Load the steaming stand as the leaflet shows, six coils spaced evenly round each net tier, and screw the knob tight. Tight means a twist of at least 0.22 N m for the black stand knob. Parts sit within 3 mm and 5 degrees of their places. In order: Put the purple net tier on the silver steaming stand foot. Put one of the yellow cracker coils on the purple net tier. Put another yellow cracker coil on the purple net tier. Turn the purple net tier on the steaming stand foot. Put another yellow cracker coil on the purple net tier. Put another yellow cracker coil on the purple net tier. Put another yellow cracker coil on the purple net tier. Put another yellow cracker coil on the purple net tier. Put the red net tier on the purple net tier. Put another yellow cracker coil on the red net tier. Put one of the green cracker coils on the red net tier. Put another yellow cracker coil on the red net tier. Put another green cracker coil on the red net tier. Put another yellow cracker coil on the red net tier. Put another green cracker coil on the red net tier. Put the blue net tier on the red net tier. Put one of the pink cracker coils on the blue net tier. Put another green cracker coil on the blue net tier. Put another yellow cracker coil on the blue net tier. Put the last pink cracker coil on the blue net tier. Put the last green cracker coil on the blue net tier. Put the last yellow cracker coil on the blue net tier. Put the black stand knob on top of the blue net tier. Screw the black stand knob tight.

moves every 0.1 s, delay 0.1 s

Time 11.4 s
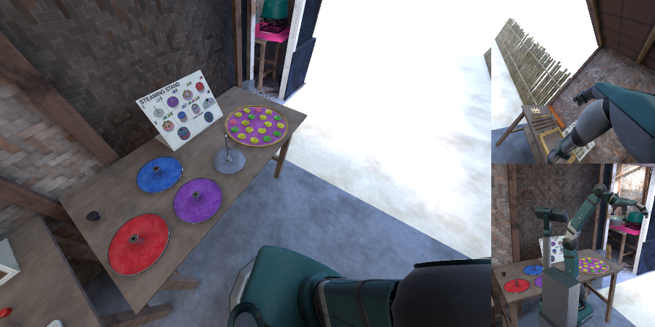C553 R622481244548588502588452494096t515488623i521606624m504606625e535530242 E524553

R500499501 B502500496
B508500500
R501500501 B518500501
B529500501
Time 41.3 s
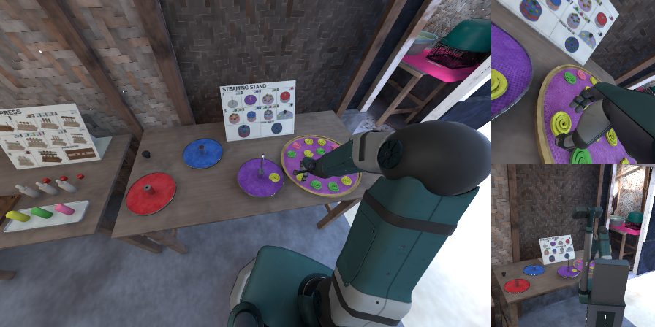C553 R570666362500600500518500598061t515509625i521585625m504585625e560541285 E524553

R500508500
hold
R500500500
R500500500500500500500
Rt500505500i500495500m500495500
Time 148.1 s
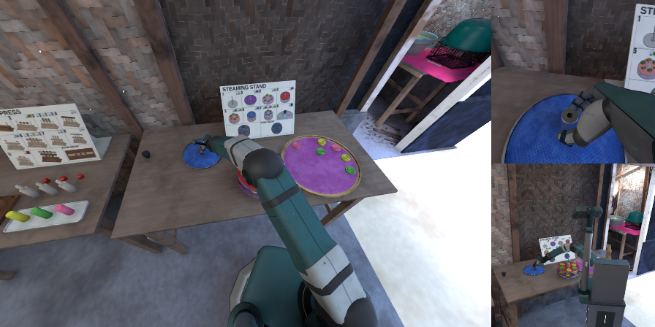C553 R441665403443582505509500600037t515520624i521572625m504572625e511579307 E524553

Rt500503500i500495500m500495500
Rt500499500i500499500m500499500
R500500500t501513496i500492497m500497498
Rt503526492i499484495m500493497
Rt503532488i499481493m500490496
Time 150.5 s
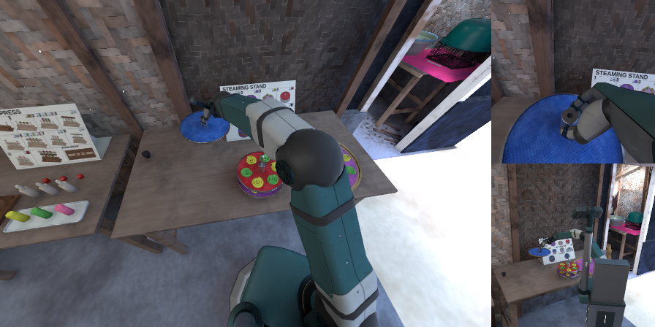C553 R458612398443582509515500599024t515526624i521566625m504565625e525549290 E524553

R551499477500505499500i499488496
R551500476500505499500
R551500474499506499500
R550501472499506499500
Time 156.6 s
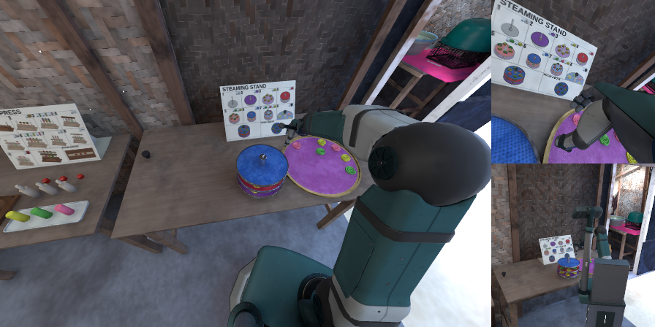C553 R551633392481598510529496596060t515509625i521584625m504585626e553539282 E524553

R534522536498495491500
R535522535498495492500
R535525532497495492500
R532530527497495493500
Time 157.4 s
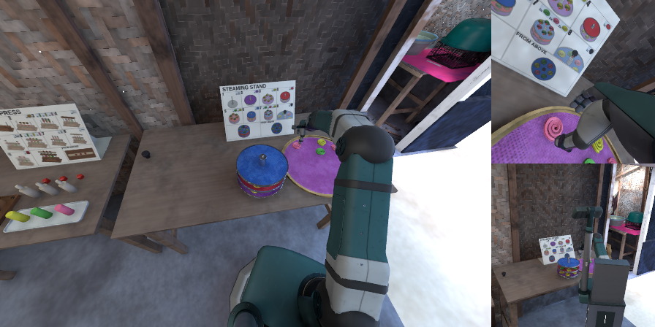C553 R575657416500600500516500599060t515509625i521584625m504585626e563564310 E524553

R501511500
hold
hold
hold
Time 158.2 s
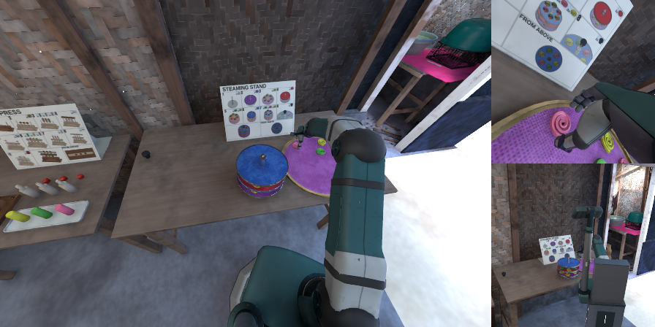C553 R576666416500600500516500599063t515508625i521586625m504586626e563568312 E524553

R500508500
hold
R500500499
hold
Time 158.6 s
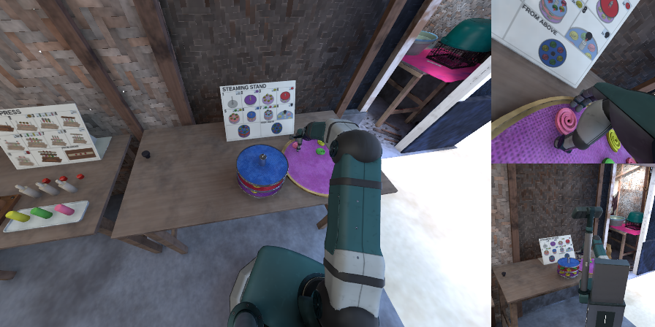C553 R576670416500600500516500599064t515507625i521586625m504587625e563570314 E524553

Rt500505500i500495500m500495500
hold
Ri500495500m500495500
Rt500504500i500495500m500495500
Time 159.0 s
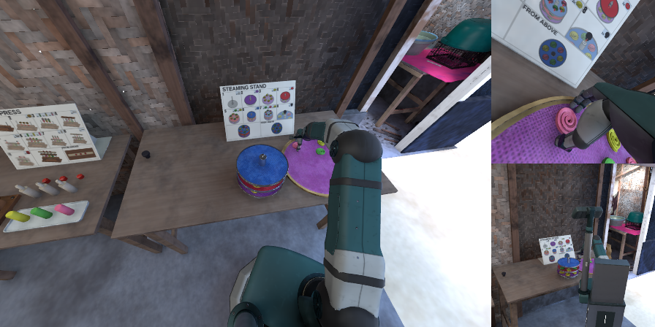C553 R576670416500600500516500599057t515510625i521582625m504583626e563569314 E524553

Rt500504500i500495500m500495500
Rt500504500i500495500m500495500
Rt500499500i500501500m500494500
Rt500503500i500498500m500499500
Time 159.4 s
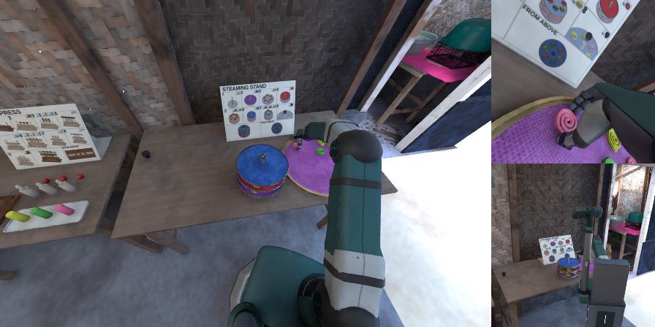C553 R576670416500600500516500599050t515512625i521578626m504578626e563569314 E524553

Rt501508499i500496499m500499499
Rt501513499i500493499m501498499
hold
R500499500i499492499m500495499
R500493500
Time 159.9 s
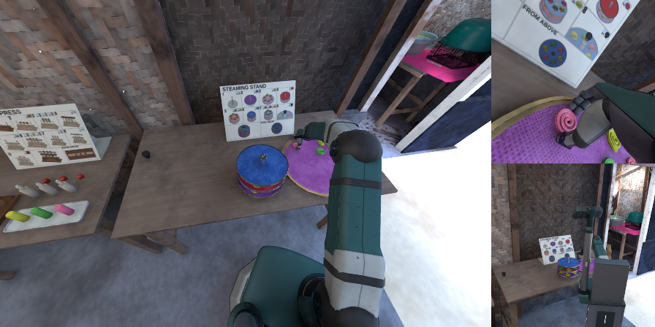C553 R576670416500600500516500599049t515514625i522578625m504577625e563569314 E524553

R500484500
R499473498
R497465495
R493458488500499500500
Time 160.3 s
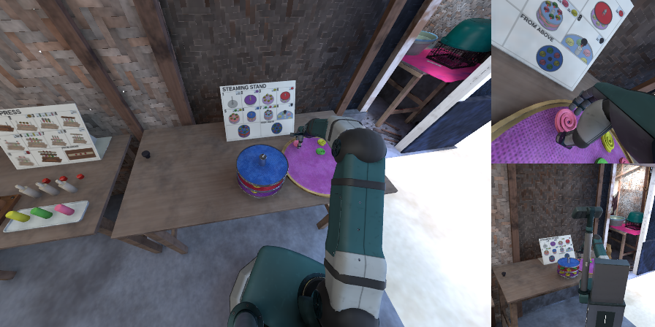C553 R576664415500600500516500599048t515514625i521577625m504577625e563566311 E524553

R488456480
R483462469499498500500
R480470462499497500500
R478476458499497500500
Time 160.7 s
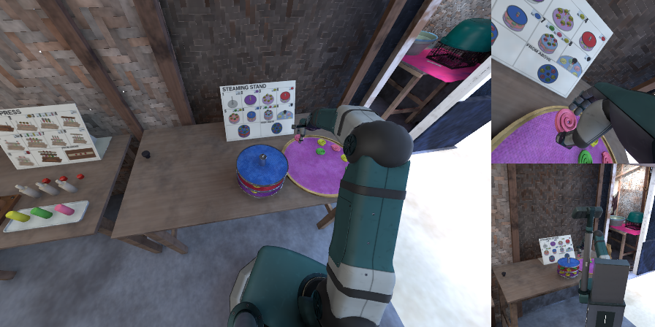C553 R571646407500600501514499599048t515514625i521577625m504577625e560552300 E524553

R478480456499497500500t500512498m501496499
R478481454499497500500
R478481454499497500500
R476481455499496500500
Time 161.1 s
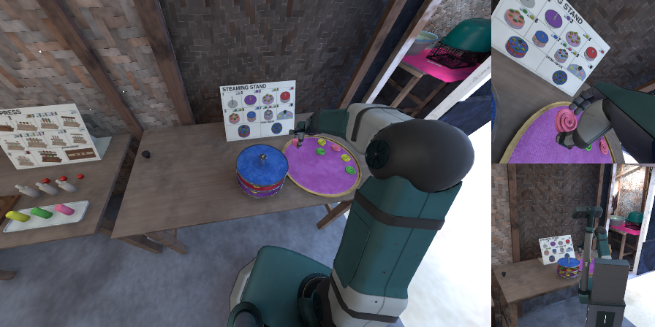C553 R562637388500600501509499600048t515514624i521577625m504577625e556539283 E524553

R472481458499495500500
R467481462499493500500
R462481466499492500500
R458482470499491500500
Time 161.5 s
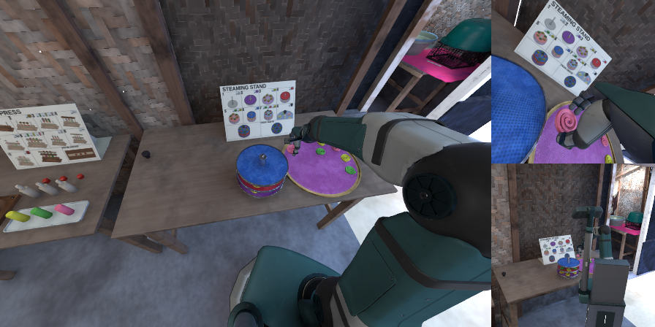C553 R550628370500600501501499600048t515514624i521577625m504577625e552532265 E524553

R455482473499490500500
R454481474499489500500
R454482472499489500500
R455485469499488500500
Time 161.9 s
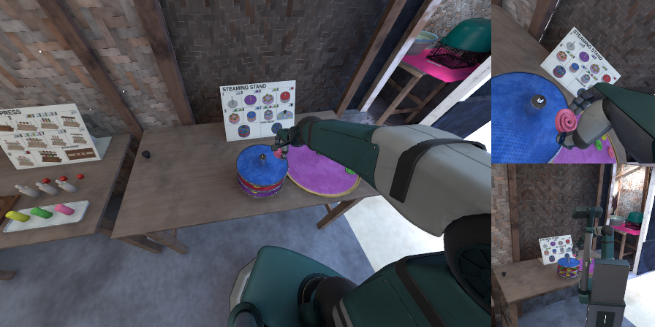C553 R533620358500600501486499599048t515514624i521577625m504577625e551529251 E524553

R457491468499488501500
R464511472499491501500
R473531478499493501500
R483540488
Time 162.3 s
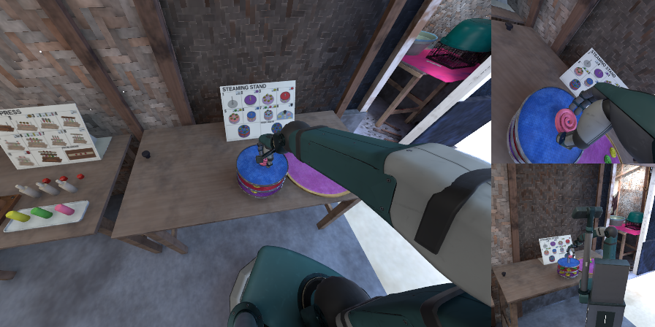C553 R517618346500600500471500596048t515514624i521577625m504577625e552528243 E524553

R492539495500498500500
R496531498500499500500
R498521499
R499510499
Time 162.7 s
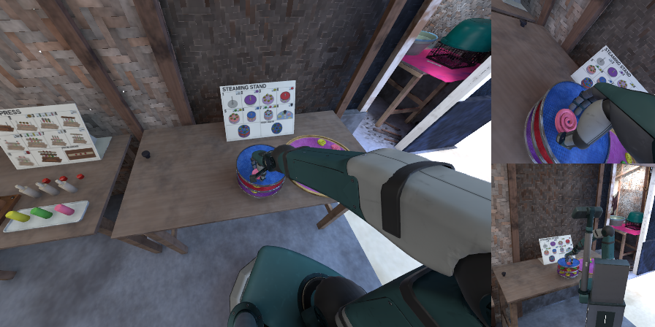C553 R513634342500600500467500594048t515514624i521577625m504577625e549529249 E524553

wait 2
R500500500t500508499i500494499m500497499
Rt500503500i500498500m500499500
Rt500499500i500501500m500501500
Rt500498500i500503500m500503500
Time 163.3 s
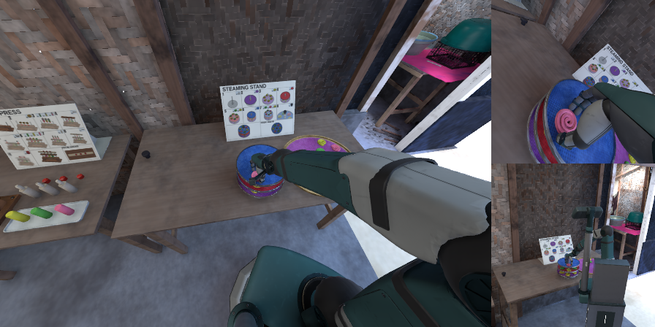C553 R513636342500600500467500594050t515513624i521578625m504577625e549529251 E524553

hold
hold
R500498500t500501500m500502500
R500491500
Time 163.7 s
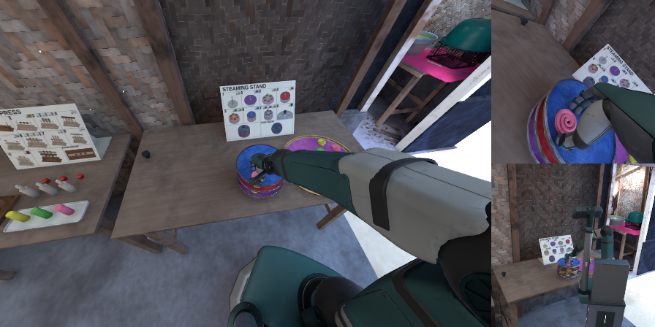C553 R513636342500600500467500594054t515511624i521580625m504580625e549529251 E524553

R501483500m500501500
R502472501
R504464503500501500500
R512462512500504500500
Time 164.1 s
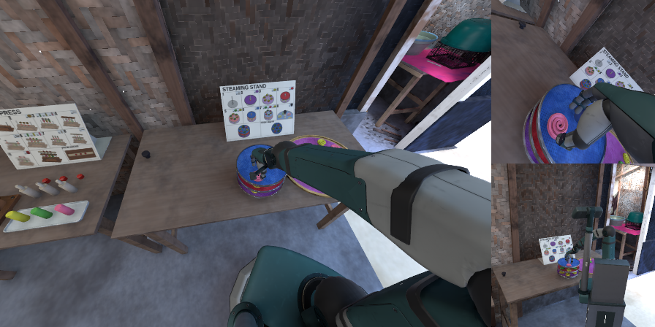C553 R513627343500600500467500594053t515512624i521580625m504581625e550529247 E524553

R522469521500507500500
R532488528500510500500
R538507530500511500500
R542518530500511500500
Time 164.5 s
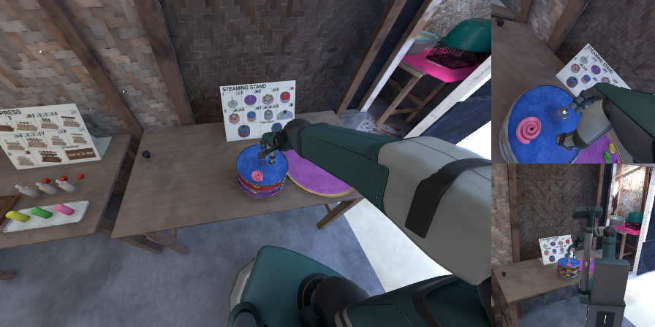C553 R523618352500600500479500598053t515512624i521580625m504581625e551528245 E524553

R544521528500511500500
R545521526500511500500
R546521524501510499500
R546522525501509499500
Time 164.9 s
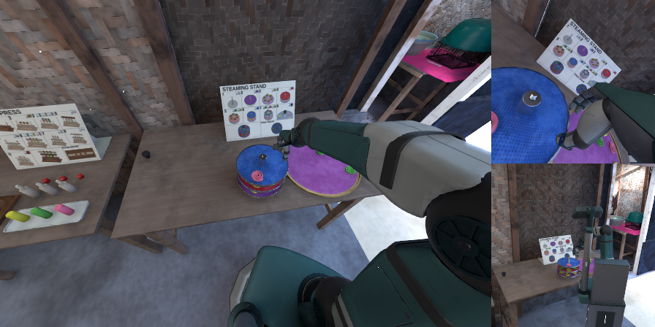C553 R541626364499600499495501600053t515512624i521580625m504581625e551530257 E524553

R545522526501509499500
R543523527500509500500
R542523528501508500500
R542523529501507499500
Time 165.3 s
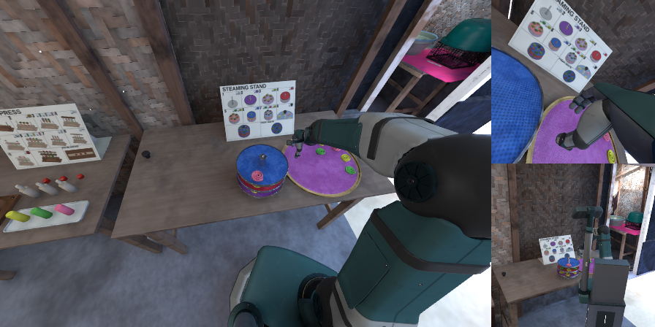C553 R558636375499600499508501600053t515512624i521580625m504581625e554534271 E524553

R542522529501507499500
R541522529501507500500
R542522528501507500500
R543522526500507500500
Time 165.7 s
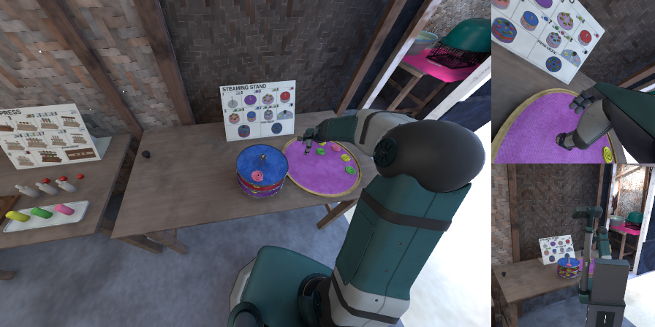C553 R575645388500600500519500598053t515512624i521580625m504581625e560541286 E524553

R544522525500506499500
R545522524501506499500
R544521522501506499500
R541519518501506500500
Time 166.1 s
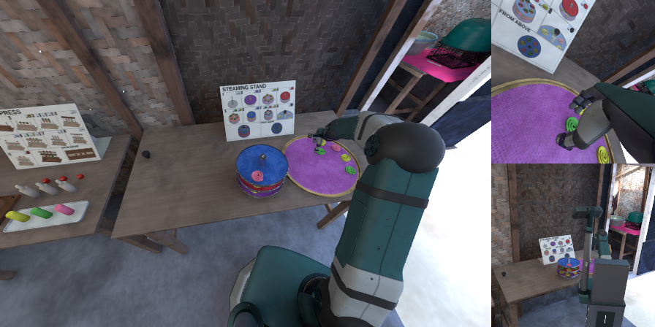C553 R594654398500600499528501596053t515512624i521580625m504581625e568552298 E524553

R536518514501505500500
R524517509501503499500
R513515504
R506509501
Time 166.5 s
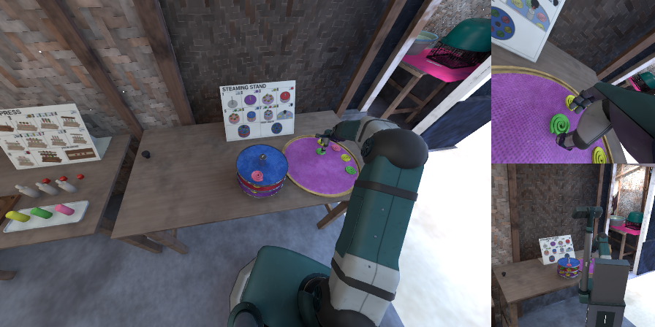C553 R606661404500600499534501594053t515512624i521580625m504581625e574561305 E524553

hold
hold
R500500500
R500501500t500495500i500506500m500506500
R501508500
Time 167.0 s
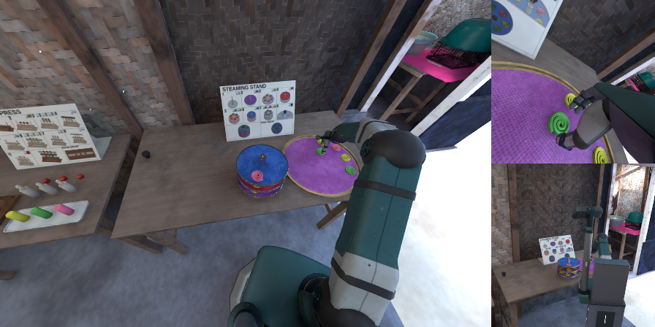C553 R607663404500600500534500594054t515512624i521581625m504581625e575563306 E524553

R501515501500501500500
R501517501
R500514500
R500508499500500500500
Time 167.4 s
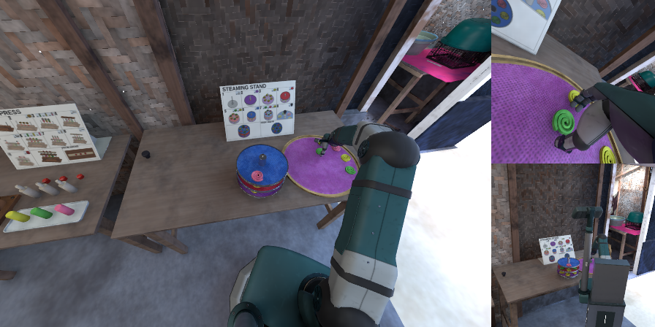C553 R607669404500600500534500594064t515508624i521586625m504587625e576565307 E524553

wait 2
R500500500
Rt501507500i500494500m500495500
hold
Rt500506500i500495500m500495500
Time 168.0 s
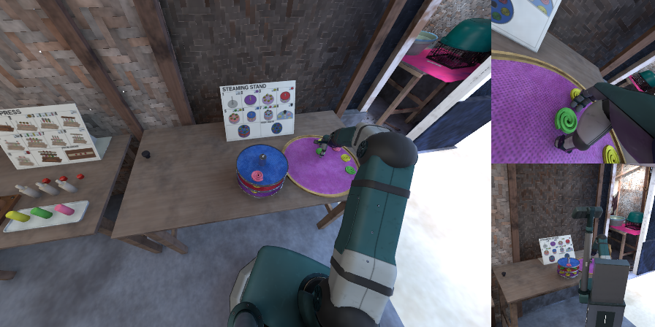C553 R607670404500600500534500594061t515509624i521585625m504586625e576566308 E524553

Rt500504500i500495500m500495500
Rt500499500i500499500m500495500
Rm500495500
Ri500501500m500495500
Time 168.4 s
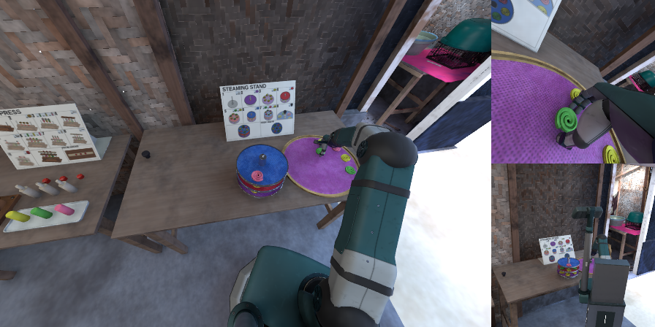C553 R607670404500600500534500594051t515513624i521580625m504579625e576566308 E524553

Rt500504500i500498500m501500500
Rt500509500i500495500m500500499
Rt500513499i499493499m500499499
Rt500511499m500497499
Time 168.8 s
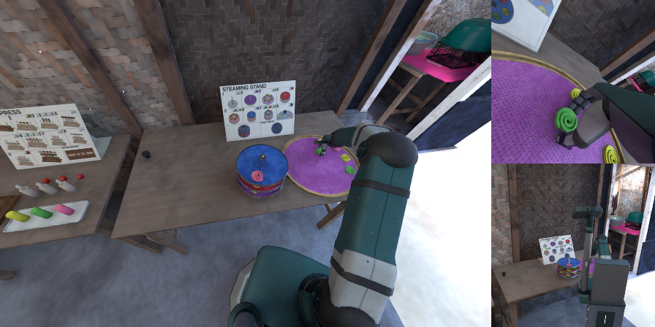C553 R607670404500600500534500594050t515514624i522579625m504578625e576566308 E524553

Rt501511499i499492499m500495499
hold
hold
R500493500
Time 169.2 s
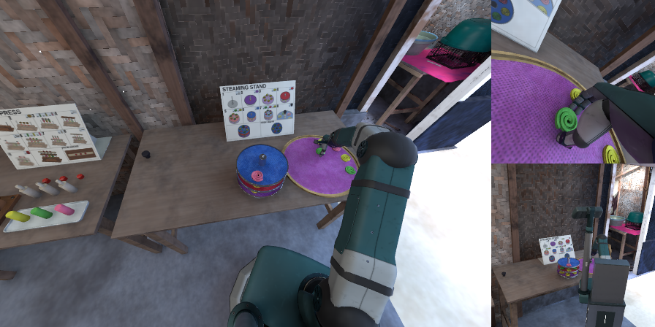C553 R607670404500600500534500594048t515514624i521579625m504578625e576566308 E524553

R500484500
R499472500
R496463499
R489456496500498500500
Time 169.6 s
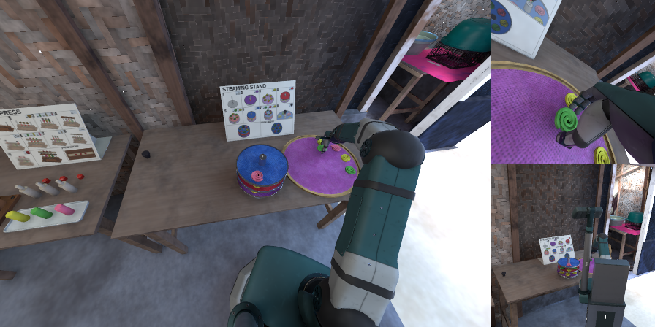C553 R607661404500600500534500594048t515514625i521579625m504578625e575563306 E524553

R480454493500497500500
R470458489500496500500
R462466486499494500500
R456476482499493500500
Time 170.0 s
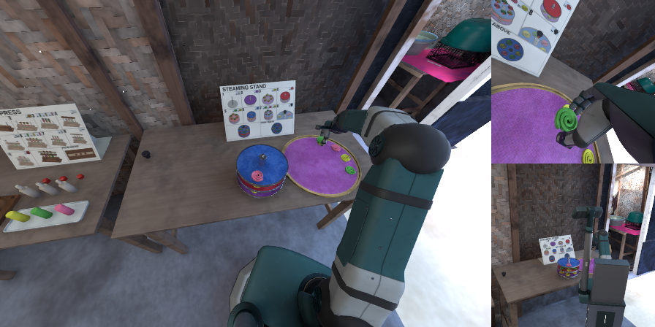C553 R597643400500600501529499596048t515514625i521578625m504577625e570552298 E524553

R452483479500493500500
R451487477500493500500
R452489475499493501500
R452490472499492501500
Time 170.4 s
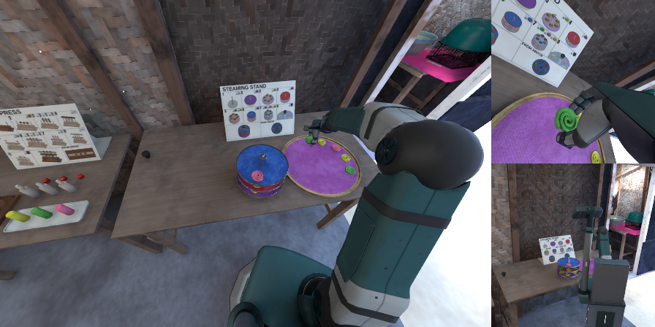C553 R577636391500600501519499598048t515514625i521578625m504577625e562542287 E524553

R453490471499492500500t499511499i500493500
R455490469499492500500
R456490467499492500500
R457489464499492500500
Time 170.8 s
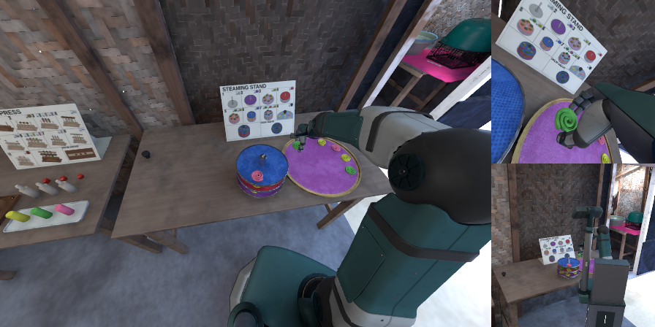C553 R559631378500600500507499600048t514514625i521578626m504577625e555535274 E524553

R458489462499492501500
R461489461499492501500
R463489460499491500500
R465493458500491500500
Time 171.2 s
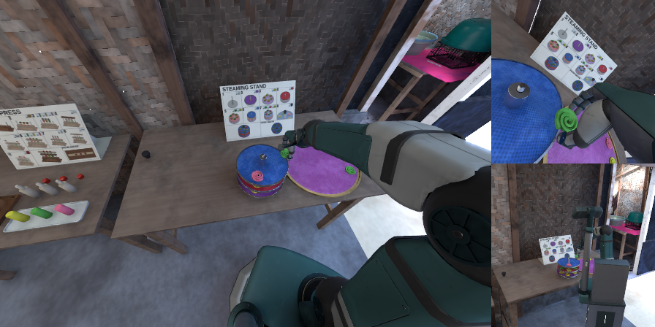C553 R542626361500600500495500600048t514514625i521578626m504577625e551530259 E524553

R468499459500492501500
R476514468499494501500t502511499m500497500
R485527481499496500500
R492528492499498500500
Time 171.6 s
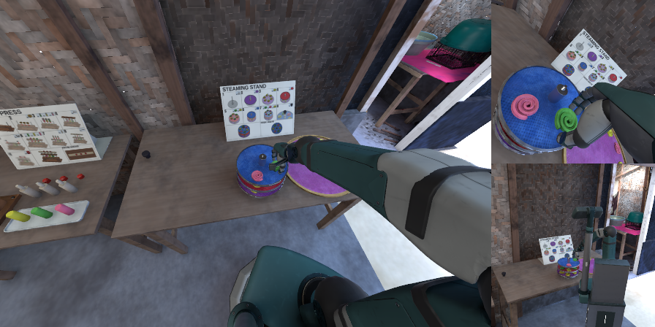C553 R532629347500600501484499599048t514514625i521578626m504578625e551528246 E524553

R496521497
R498511499
hold
hold
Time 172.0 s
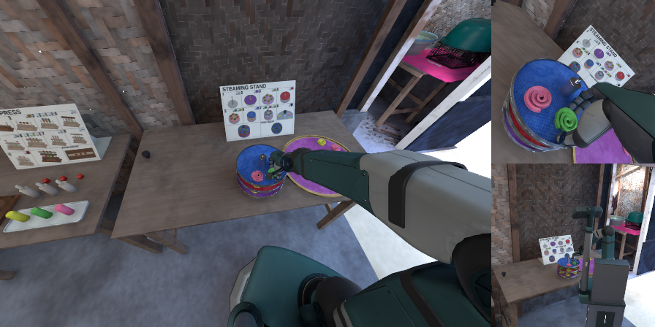C553 R530637345500600500483500599048t515514625i521578626m504578625e551529250 E524553

hold
Rt500506500i500497500m500498500
Rt500499500i500499500m500499500
Rt500498500i500502500m500502500
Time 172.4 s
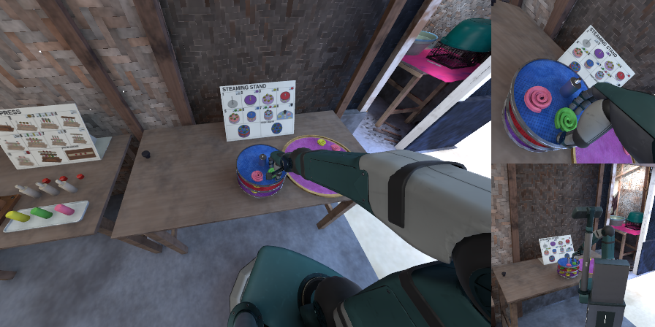C553 R530637345500600500483500599049t515514625i521579626m504578626e551529250 E524553

Rt500498500i500503500m500503500
Ri500502500
hold
R500495500
R500487500t500501500
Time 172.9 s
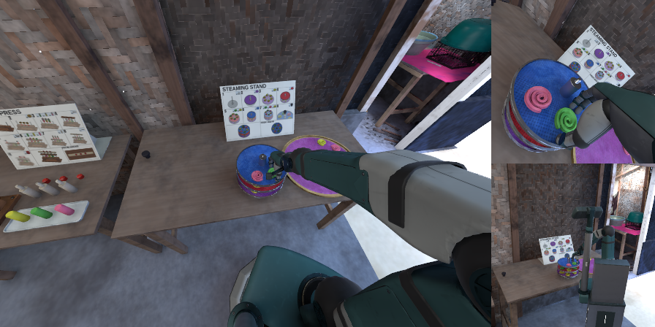C553 R530637345500600500483500599054t515512625i521581626m504581626e551529250 E524553

R503479503500501500500
R508471510500503500500
R517477520500505500500
R527495531500507500500
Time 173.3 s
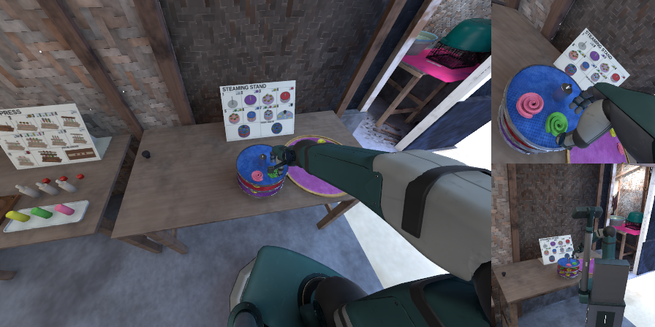C553 R531628347500600500485500599053t515512625i521581626m504581626e551528246 E524553

R534510537500509500500
R538516538500509500500
R539517536500509500500
R539518536501508500500
